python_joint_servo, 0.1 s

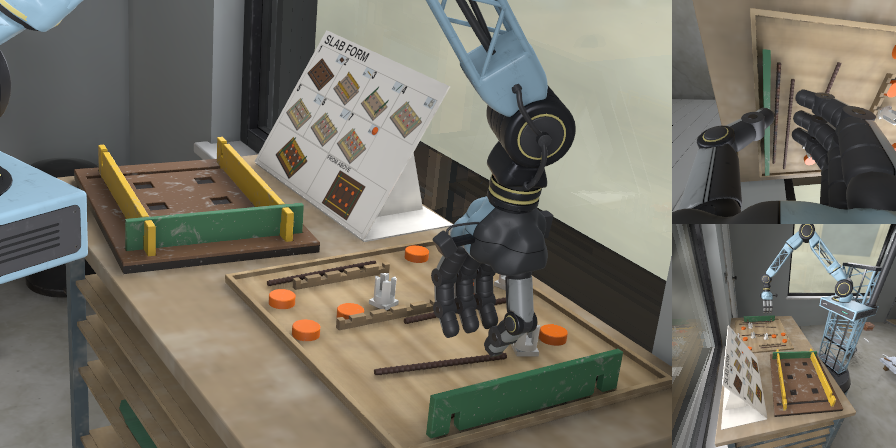R joints 56 42 16 106 -7 37 -110, 539 -419 929, 4 11 -99, 31 94 12, 26, tips 0 -26 176, 30 23 178, 0 23 178, -30 24 178. Torso joints 570. Camera -492 -1059 1556, 70 60 -39, 67 -74 6
arm.servo_j([0.972, 0.725, 0.272, 1.843, -0.121, 0.649, -1.920])
arm.gripper.move(0.026)
arm.move_thumb(0.000, -0.026, 0.176)
arm.move_index(0.030, 0.023, 0.178)
arm.move_middle(0.000, 0.023, 0.178)
arm.move_ring(-0.030, 0.024, 0.178)
torso.move(0.570)

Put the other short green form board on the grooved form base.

arm.servo_j([0.997, 0.742, 0.269, 1.803, -0.129, 0.671, -1.944])
